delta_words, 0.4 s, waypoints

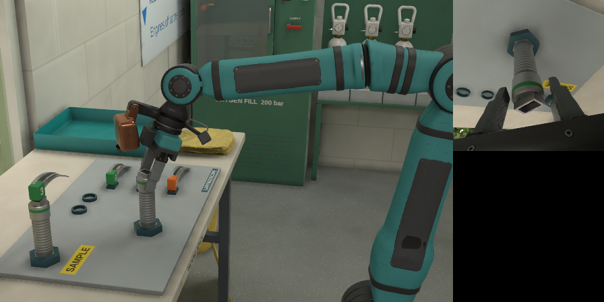R -166 566 1226, -37 92 -13, 35 0 -94, 56. Camera 701, 0 38 93, 100 -1 0

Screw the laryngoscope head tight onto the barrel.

R left 1 up 1 away 1 tipaway 8 tipright 22
